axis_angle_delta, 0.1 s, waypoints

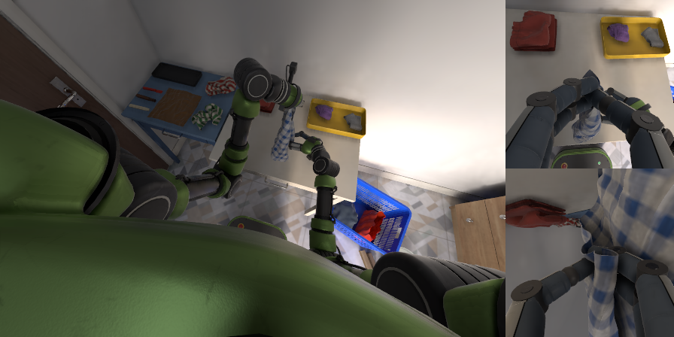R 569 -7 937, 38 86 -34, -92 40 0, 0, tips 0 -3 139, 12 7 143, -12 6 143. L 551 31 1161, 63 -12 -77, -11 -99 6, 0, tips 0 4 144, 12 0 146, -12 -3 147. Base. Camera 89 18 1610, 37 12 -92, 31 -95 0

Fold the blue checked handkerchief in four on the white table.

right position: 0.2 -0.6 0.0; thumb: 0.0 -0.6 0.4; index: 0.0 0.3 0.2; middle: 0.0 0.2 0.1
left position: 0.0 0.0 0.0; gripper: 0.0; thumb: 0.0 -2.8 -1.9; index: 0.0 2.4 -1.5; middle: 0.0 2.4 -1.5
base: 0.0 0.0 0.0
